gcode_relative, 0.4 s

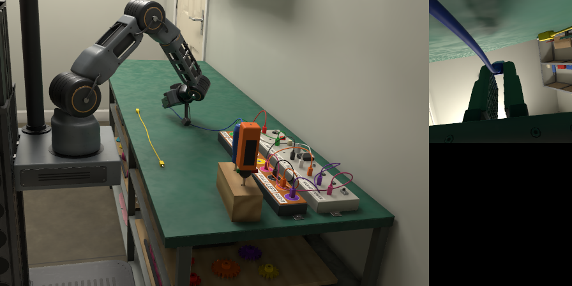R 400 340 53, -41 75 -51, -88 -48 0, 11. Base. Camera 41 -1372 576, 29 89 -36, 96 -28 8

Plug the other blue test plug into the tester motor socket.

G91 G1 X46.6 Y-79.2 Z49.5 A-9.0 B-4.9 C7.1 S0.0
